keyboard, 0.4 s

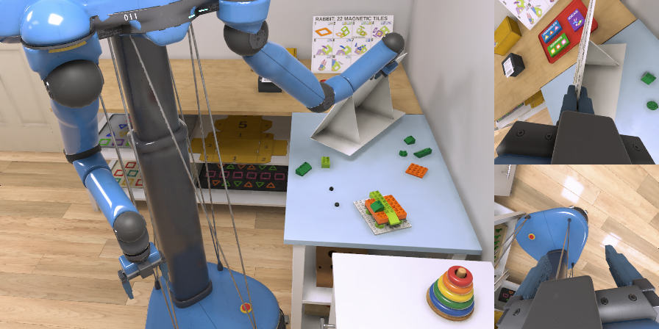R -323 941 715, 0 100 0, -83 0 -55, 94. L 459 702 1470, 3 77 64, 61 49 -62, 7. Base. Camera 1756, -3 60 80, 100 5 0

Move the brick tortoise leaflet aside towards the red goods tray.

L> a11 f3 w30 e16 x7
